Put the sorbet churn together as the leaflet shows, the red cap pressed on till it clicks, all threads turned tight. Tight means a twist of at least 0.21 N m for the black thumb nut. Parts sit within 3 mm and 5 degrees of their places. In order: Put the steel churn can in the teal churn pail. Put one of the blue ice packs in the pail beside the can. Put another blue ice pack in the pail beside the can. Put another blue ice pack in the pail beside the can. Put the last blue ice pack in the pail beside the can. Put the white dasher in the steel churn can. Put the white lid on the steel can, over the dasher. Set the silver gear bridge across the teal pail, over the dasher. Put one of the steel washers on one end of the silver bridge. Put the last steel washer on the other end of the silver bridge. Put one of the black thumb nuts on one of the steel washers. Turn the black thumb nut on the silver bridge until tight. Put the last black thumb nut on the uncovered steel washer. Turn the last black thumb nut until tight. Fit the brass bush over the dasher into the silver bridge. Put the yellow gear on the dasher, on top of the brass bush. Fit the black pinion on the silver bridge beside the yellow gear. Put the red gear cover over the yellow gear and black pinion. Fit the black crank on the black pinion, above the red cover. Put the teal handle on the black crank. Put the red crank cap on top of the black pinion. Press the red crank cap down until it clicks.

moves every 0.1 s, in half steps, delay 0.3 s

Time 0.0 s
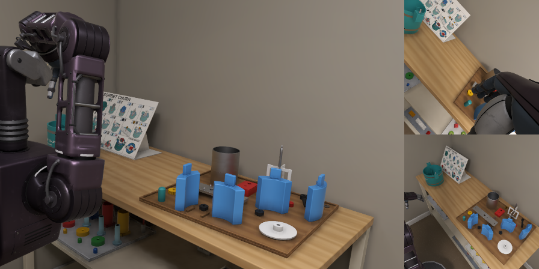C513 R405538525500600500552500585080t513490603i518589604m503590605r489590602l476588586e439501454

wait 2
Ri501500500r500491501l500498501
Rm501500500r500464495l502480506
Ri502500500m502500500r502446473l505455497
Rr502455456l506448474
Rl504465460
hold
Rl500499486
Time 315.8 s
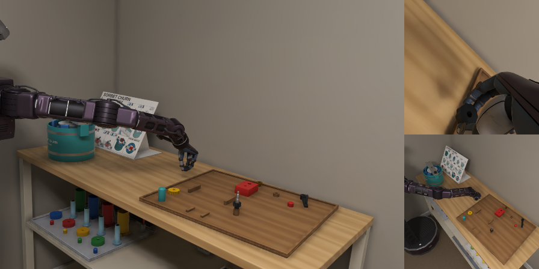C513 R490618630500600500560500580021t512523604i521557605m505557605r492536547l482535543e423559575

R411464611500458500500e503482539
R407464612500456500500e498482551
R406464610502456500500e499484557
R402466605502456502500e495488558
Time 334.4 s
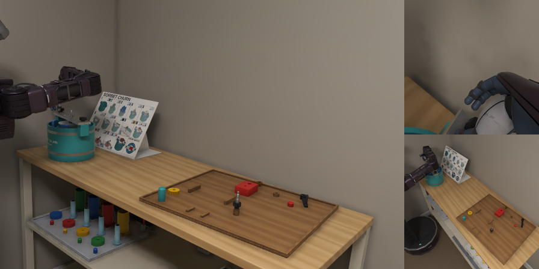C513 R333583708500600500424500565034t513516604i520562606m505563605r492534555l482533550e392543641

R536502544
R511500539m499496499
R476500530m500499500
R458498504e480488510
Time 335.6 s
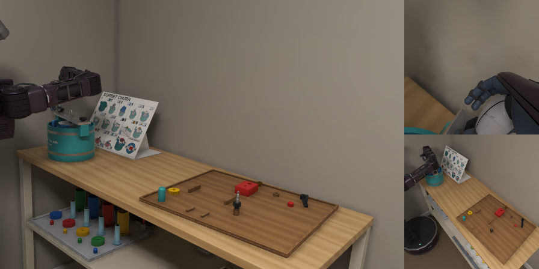C513 R333583708500600500424500565033t513516604i520562606m505563605r492534555l482533550e392543641

R535502541
R514500525m499496499
R485500505m500499500e489494506
R469498490e494484501
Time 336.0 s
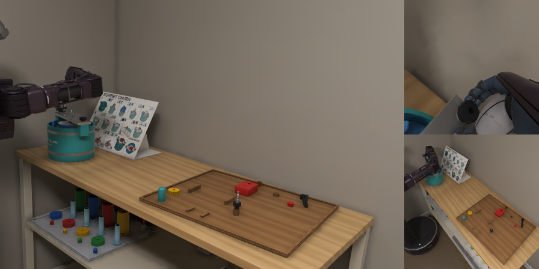C513 R339583713500600500424500565035t513516604i521566606m506563605r492534555l482533550e391546642

R473498483e500488498
R486498487
R495500493
hold
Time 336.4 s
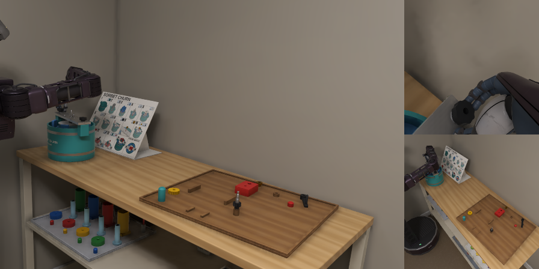C513 R336583713500600500424500565033t513516604i520562606m505562605r492534555l482533550e390544643

hold
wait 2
R504500509
R511500518
R505500527
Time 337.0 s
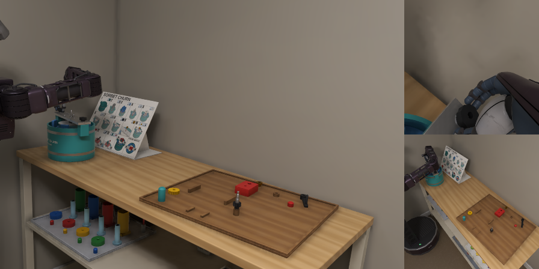C513 R336583712500600500424500565033t513516604i520562606m505562605r492534555l482533550e390544643

R493498527
R479498504
R474500477
R467500461
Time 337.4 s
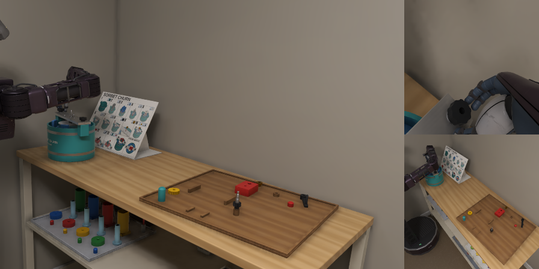C513 R337583717500600500424500565033t513516604i520562606m505562605r492534555l482533550e387545645

R465498461
R483498460t506505500
R511500463e534490472
R533500488t501501500
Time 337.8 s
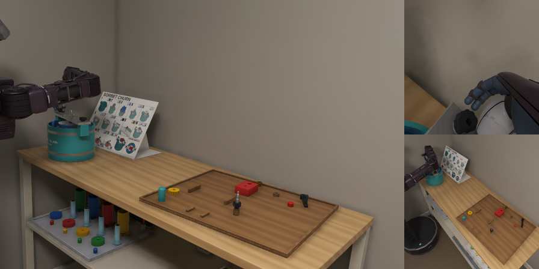C513 R332583712500600500424500565037t510512605i520562606m505562605r492534555l482533550e389544644

R537500521t499500500
R535500539
R536502546
R511500539m499497499
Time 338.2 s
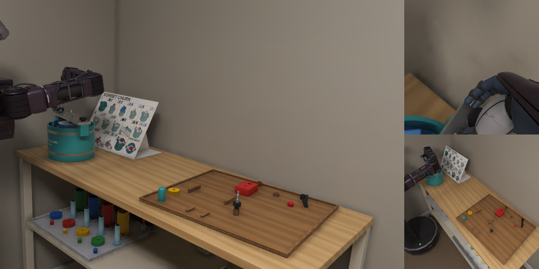C513 R336583709500600500424500565035t513516604i520562606m506566606r492534555l482533550e392544641

R478500530
R459500502
R462500476
R466498463e512484490
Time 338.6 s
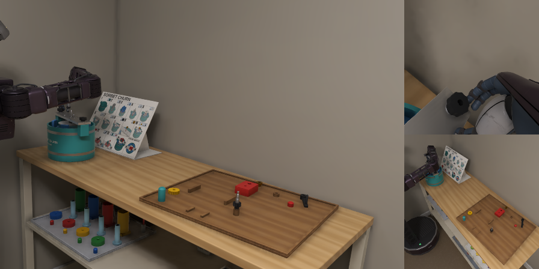C513 R339583717500600500424500565033t513516604i520562606m505562605r492534555l482533550e388546645

R465498461t505502500m500501500e510480490
R484498458t507504500
R510500461t505506500
R532500490t501502500
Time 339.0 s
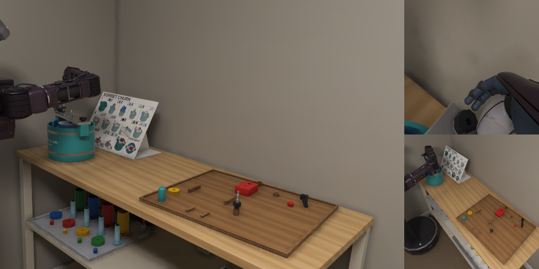C513 R333583712500600500424500565038t510512604i520562606m505562605r492534555l482533550e389543644

R536500523t499500500
R537500542
R534502543m499496500
R509500538
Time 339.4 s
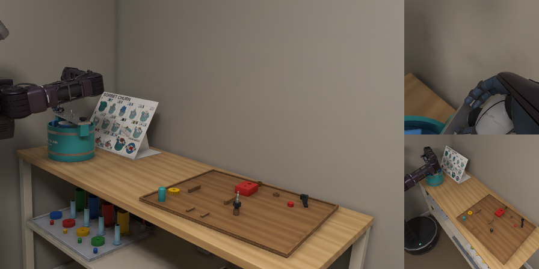C513 R336583709500600500424500565034t514517604i520562606m506566606r492534555l482533550e392544641

R478500528m500499500
R461500503
R462498476e503482494
R464498465e510482490
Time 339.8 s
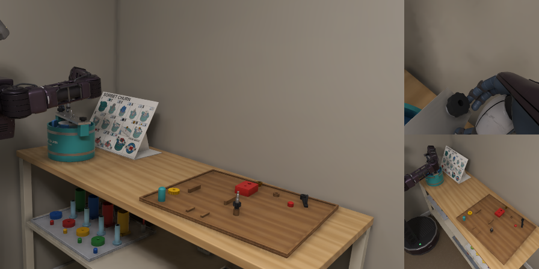C513 R339584717500600500424500565033t513516604i520562606m505562605r492534555l482533550e388546645

R465498461e510484490
R482500458t509504501
R511500461t506506500
R532500490t501502500
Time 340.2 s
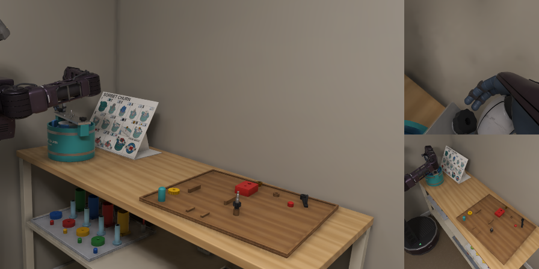C513 R333584712500600500424500565038t510512604i520562606m505562605r492534555l482533550e389543644

R537500521
R535500541
R537502542t499499500
R514500523m500497499
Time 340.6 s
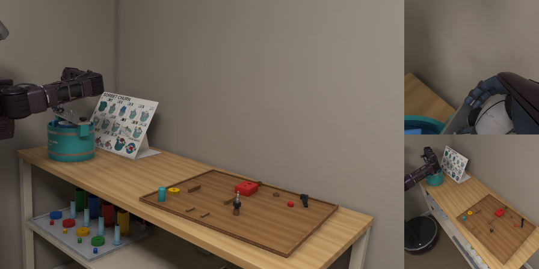C513 R336583709500600500424500565035t514517605i520562606m506566606r492534555l482533550e392544641

R483498503m500499500
R468498488
R473500483
R486500487
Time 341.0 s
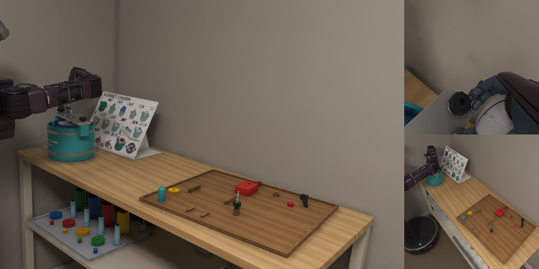C513 R339584715500600500424500565034t513516605i520563606m505562605r492534555l482533550e390545643

hold
hold
hold
hold
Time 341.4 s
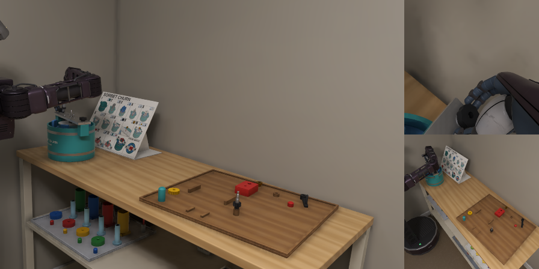C513 R336584712500600500424500565034t513516605i520562606m505562605r492534555l482533550e390545643

hold
R496498499
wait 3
R498498500
hold
R498498500
R498498500
hold
hold
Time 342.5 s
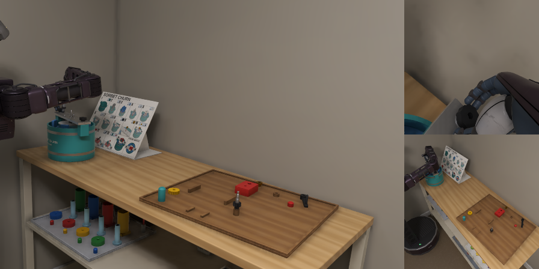C513 R336583713500600500424500565034t513516605i520562606m505562605r492534555l482533550e390545643

Rt499505500i500494500m500495500
hold
Ri500494500m500495500
Rt500502500i500494500m500495500
Rt500499500i500499500m500495500
Rt501505499i499496499m500498499
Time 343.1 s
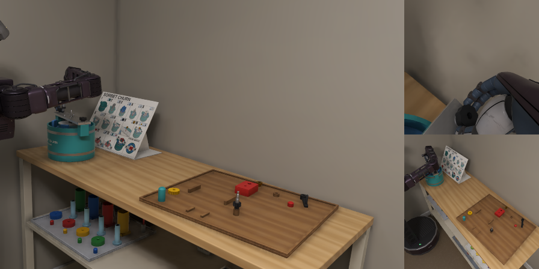C513 R336583713500600500424500565026t512519605i520557606m505558605r492534555l482533550e390545643

Rt502516496i499493497m500495497r500500498l500500499
Rt502525492i498488496m500491495l501500498
R498498498500504500500t503526491i498487496m499489495r500500497
R498498500500522500500m499488496l501500498e503476493
R498498500500540500500r500500498l501500498
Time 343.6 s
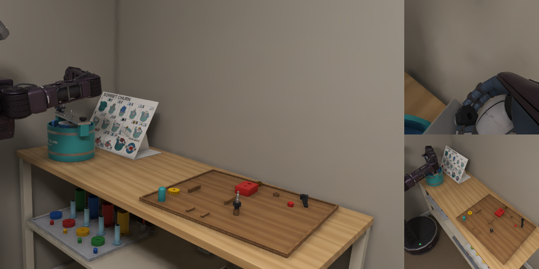C513 R336583713500600500424500565022t513521604i520555605m506556605r492534554l482533549e390545643

R498498500500552498500r500500498
R498498500500556500500m500488495r500500498l500500498
R500498500500558500500
R500498500500558500500r500500498l500500498
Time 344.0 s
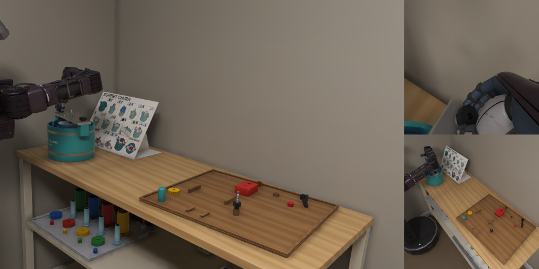C513 R336583712500600500440500580021t511522604i520555605m505556605r492534552l483533547e390539641

R498498500500556500500t507521493i498488496m500490496r500500498
R498498500500556500500t509523493i498487496l500501498e471460505
R498498500500556500500t510524492m499489496r500501498
R496498499500554498500t511524492
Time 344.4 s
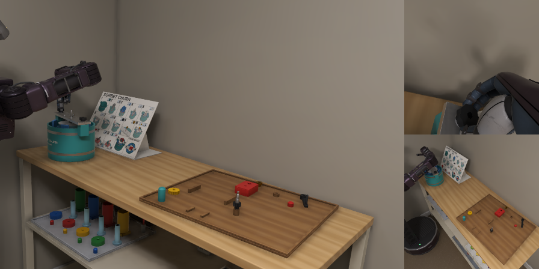C513 R336584713500600500474500597020t508522604i520555605m505555605r492534549l483533545e388532641

R496498499500536498500l500501499
Rt513524491r499501499
R498498500500504500500
hold
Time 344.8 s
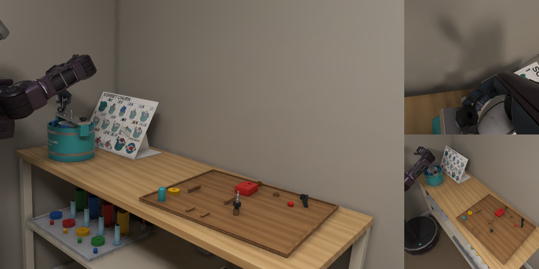C513 R336583713500600500507500600019t506523604i521554605m505555605r492534548l482534543e382526642

R496498499500502500500t515524491i497487495r500501500l500501500
hold
hold
R496498499500524500500t515525490i496487495
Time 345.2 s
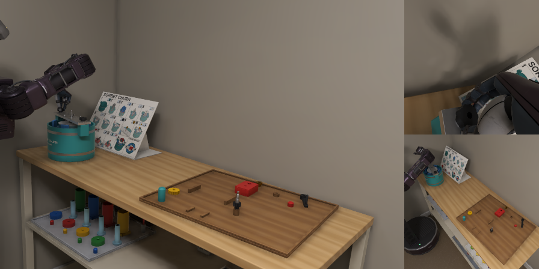C513 R336583713500600500508500600019t507523604i521554605m505555605r491535547l482535543e382526642

R496498499500544500500
R496498499500540500500t516525490i496486495
hold
hold
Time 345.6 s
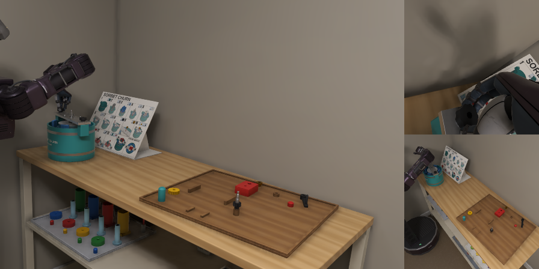C513 R336583713500600500521500598019t508522604i520554605m505555605r492536547l482535543e379525643

hold
R496498499498526500500
R496498499498544500500e470506517
R496498499500538498500
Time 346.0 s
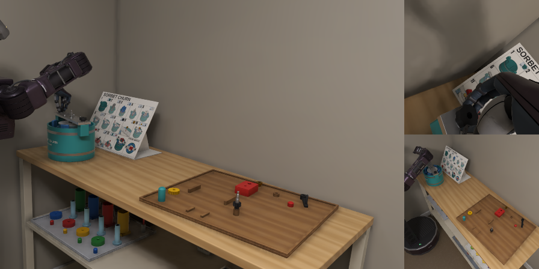C513 R336583713500600500528500596019t508522604i520554605m505555605r492536547l482535543e378525644

R496498499500520498500
hold
hold
Rt514520494i498489496m500492496
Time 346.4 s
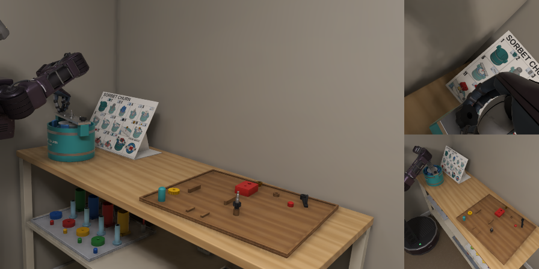C513 R336583713500600500547500588019t507522604i520554605m505555605r492536547l482535543e374525646

Rt505507499i499496499m500497499
Rt500499500i500501500m500501500
Rt501497500i500503500m500503500
Rt502495500i500505500m500505500
Rt505492500i500509500m500509500r500500503l500498502
Rt506493500m500506500r500499503l500499502
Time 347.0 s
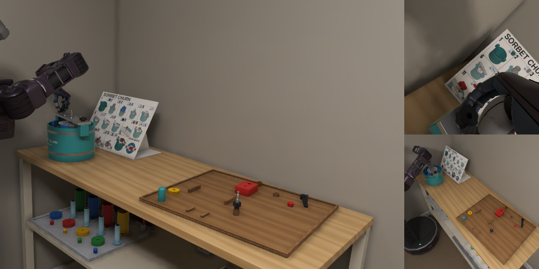C513 R336583713500600500548500588022t505521604i520555605m505556605r492536547l482535543e374525646

Rt505497501i500504500r500498506l501498505
R498500498500494500500t503501501e510510500
R498500498500464500500r500500503l500499502e542530494
R498500498500428500500r500500502l500500501
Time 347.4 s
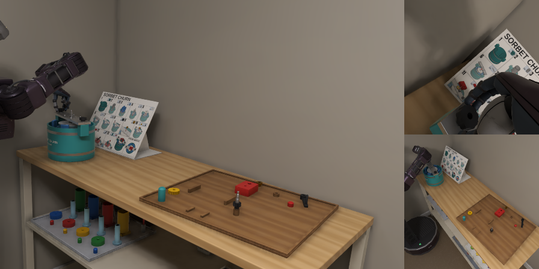C513 R336583713500600500548500588038t510513604i520564605m505564605r492535550l482534545e373525646

R500500500500408502500r500500502l500500501
R500500500500402502500
R498500500500402500500l500500501
R498500500502400500500l500500502
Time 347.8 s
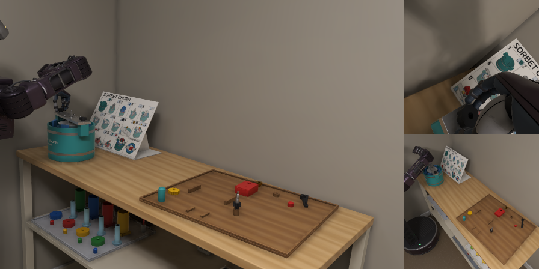C513 R336583713501600499520500598036t512515605i520564605m505564605r492534554l482533548e383531644

R498500500502400502500
R498500500502408502500
R496500499502438502500
R496500499502470500500
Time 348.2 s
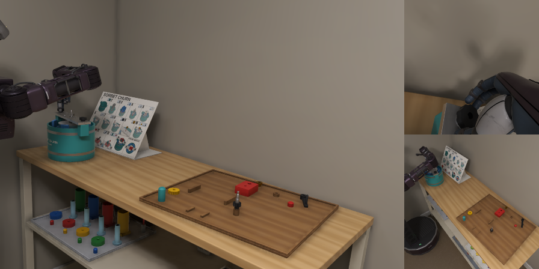C513 R336583713501600500455501590036t512515605i520564605m505564605r492534555l482533550e391541642

R496498497
hold
hold
hold
